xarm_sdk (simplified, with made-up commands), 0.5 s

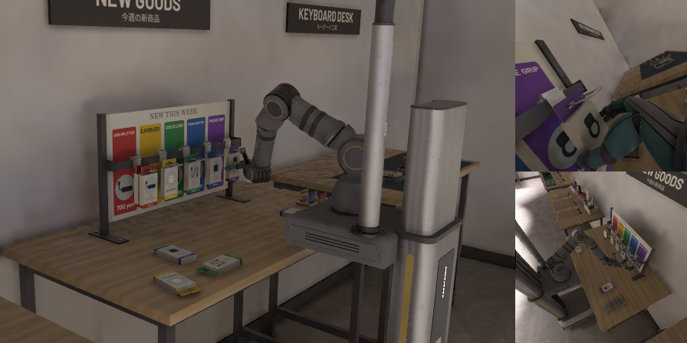R 615 -157 152, 98 -1 -20, -1 -100 3, 66, tips 13 0 104, 18 78 106, 3 78 105. Base. Camera -687 1516 622, 57 -79 -22, -81 -59 3
arm.set_servo_cartesian([614.9, -157.4, 152.2, 172.0, -78.3, 7.5])
arm.set_gripper_position(696)
arm.move_thumb(13.0, -0.5, 104.3)
arm.move_index(17.8, 78.1, 105.6)
arm.move_middle(3.4, 78.1, 105.3)
base.move(0.0, 0.0, 0.0)

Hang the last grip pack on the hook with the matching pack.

arm.set_servo_cartesian([597.1, -157.3, 151.0, 172.4, -78.4, 7.1])
arm.set_gripper_position(704)
arm.move_thumb(12.8, -0.2, 104.3)
arm.move_index(17.7, 79.3, 105.5)
arm.move_middle(3.5, 79.3, 105.2)
base.move(0.1, 0.0, 0.0)
